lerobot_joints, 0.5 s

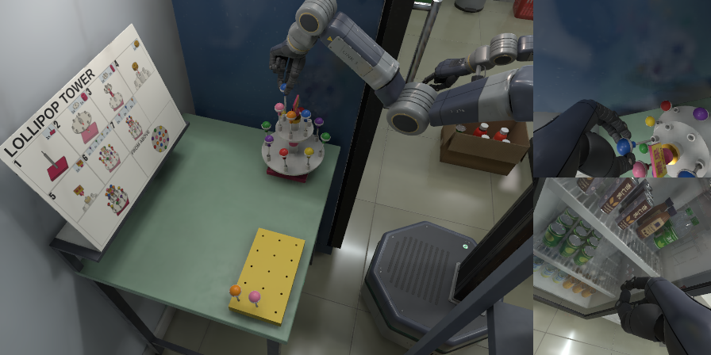R joints -30 -53 25 126 -5 -44 22, 261 -311 855, -2 -21 -98, 100 -7 0, 0, tips 33 78 95, 29 110 122, 6 40 64, -10 37 59, -22 38 55. L joints -14 57 16 68 -4 -97 -57, 630 147 1055, 7 34 -94, -62 75 23, 18, tips 15 -29 124, 23 -62 125, 6 -63 125, -10 -43 56, -22 -42 51. Torso joints 660. Base. Camera 303 864 1652, 30 -55 -78, -89 -46 -1
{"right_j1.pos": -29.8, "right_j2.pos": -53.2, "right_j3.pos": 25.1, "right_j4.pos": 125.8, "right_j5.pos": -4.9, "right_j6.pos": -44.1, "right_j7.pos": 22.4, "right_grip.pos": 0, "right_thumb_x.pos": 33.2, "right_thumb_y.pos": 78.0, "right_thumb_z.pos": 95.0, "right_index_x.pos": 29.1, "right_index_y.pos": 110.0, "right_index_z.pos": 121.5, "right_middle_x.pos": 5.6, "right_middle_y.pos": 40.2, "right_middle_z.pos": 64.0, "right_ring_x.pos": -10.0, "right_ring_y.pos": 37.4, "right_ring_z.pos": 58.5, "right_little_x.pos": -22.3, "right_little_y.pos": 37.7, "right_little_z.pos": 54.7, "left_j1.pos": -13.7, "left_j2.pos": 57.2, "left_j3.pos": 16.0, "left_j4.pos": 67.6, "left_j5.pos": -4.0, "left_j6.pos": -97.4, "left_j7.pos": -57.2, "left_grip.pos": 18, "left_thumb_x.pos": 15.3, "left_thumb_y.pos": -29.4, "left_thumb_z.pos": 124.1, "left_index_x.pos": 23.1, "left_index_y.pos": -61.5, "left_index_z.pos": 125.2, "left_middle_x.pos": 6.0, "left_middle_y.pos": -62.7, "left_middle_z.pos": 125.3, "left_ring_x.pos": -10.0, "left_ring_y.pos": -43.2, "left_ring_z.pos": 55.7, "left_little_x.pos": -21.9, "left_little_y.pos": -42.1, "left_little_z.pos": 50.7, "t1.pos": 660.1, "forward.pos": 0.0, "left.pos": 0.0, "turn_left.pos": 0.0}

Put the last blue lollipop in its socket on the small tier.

{"right_j1.pos": -29.8, "right_j2.pos": -53.2, "right_j3.pos": 25.1, "right_j4.pos": 125.8, "right_j5.pos": -4.9, "right_j6.pos": -44.1, "right_j7.pos": 22.4, "right_grip.pos": 0, "right_thumb_x.pos": 33.2, "right_thumb_y.pos": 78.1, "right_thumb_z.pos": 94.6, "right_index_x.pos": 28.3, "right_index_y.pos": 109.2, "right_index_z.pos": 121.9, "right_middle_x.pos": 5.7, "right_middle_y.pos": 40.7, "right_middle_z.pos": 64.0, "right_ring_x.pos": -10.0, "right_ring_y.pos": 37.4, "right_ring_z.pos": 58.9, "right_little_x.pos": -22.1, "right_little_y.pos": 37.8, "right_little_z.pos": 54.8, "left_j1.pos": -13.8, "left_j2.pos": 55.7, "left_j3.pos": 16.1, "left_j4.pos": 67.5, "left_j5.pos": -3.6, "left_j6.pos": -95.7, "left_j7.pos": -57.3, "left_grip.pos": 3, "left_thumb_x.pos": 16.2, "left_thumb_y.pos": -39.1, "left_thumb_z.pos": 121.8, "left_index_x.pos": 22.5, "left_index_y.pos": -56.9, "left_index_z.pos": 124.0, "left_middle_x.pos": 5.8, "left_middle_y.pos": -56.8, "left_middle_z.pos": 123.1, "left_ring_x.pos": -10.4, "left_ring_y.pos": -42.8, "left_ring_z.pos": 55.7, "left_little_x.pos": -21.4, "left_little_y.pos": -41.9, "left_little_z.pos": 51.0, "t1.pos": 660.1, "forward.pos": -0.1, "left.pos": -0.2, "turn_left.pos": 0.0}
